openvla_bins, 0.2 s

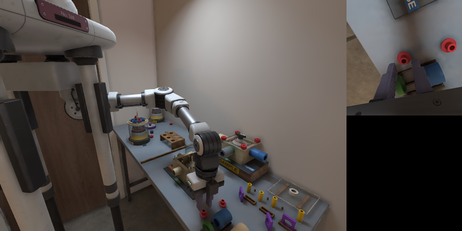R 102 293 515, 2 95 30, 92 -14 37, 26. Base. Camera 491, -2 -95 -31

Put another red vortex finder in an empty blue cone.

128 138 131 128 130 128 60 128 128 128
